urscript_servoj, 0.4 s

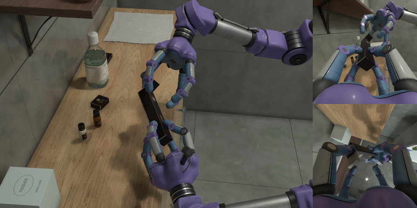R joints 19 22 97 95 -93 -90, 679 -199 204, 46 71 -53, -68 67 31, 86, tips 0 -52 179, 53 0 179, 0 53 179, -53 0 179. L joints 36 -8 40 127 -95 48, 699 -92 166, 14 -97 21, -82 0 57, 27, tips 0 26 179, 25 0 180, 0 -21 179, -26 0 180. Camera 815 658 873, -11 -77 -63, -99 15 0
servoj([0.3336, 0.3765, 1.6969, 1.6603, -1.6150, -1.5630]) # right
rq_move(143) # right
set_thumb([0.000, -0.052, 0.179]) # right
set_index([0.053, 0.000, 0.179]) # right
set_middle([0.000, 0.053, 0.179]) # right
set_ring([-0.053, 0.000, 0.179]) # right
servoj([0.6298, -0.1310, 0.6962, 2.2250, -1.6551, 0.8296]) # left
rq_move(219) # left
set_thumb([0.000, 0.026, 0.179]) # left
set_index([0.025, 0.000, 0.180]) # left
set_middle([0.000, -0.021, 0.179]) # left
set_ring([-0.026, 0.000, 0.180]) # left

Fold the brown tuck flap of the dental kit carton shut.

servoj([0.3709, 0.4441, 1.6274, 1.7500, -1.6168, -1.6004]) # right
rq_move(144) # right
set_thumb([0.000, -0.052, 0.178]) # right
rq_move(239) # left
set_thumb([0.001, 0.017, 0.175]) # left
set_index([0.012, 0.003, 0.174]) # left
set_middle([0.000, -0.014, 0.176]) # left
set_ring([-0.015, 0.002, 0.175]) # left
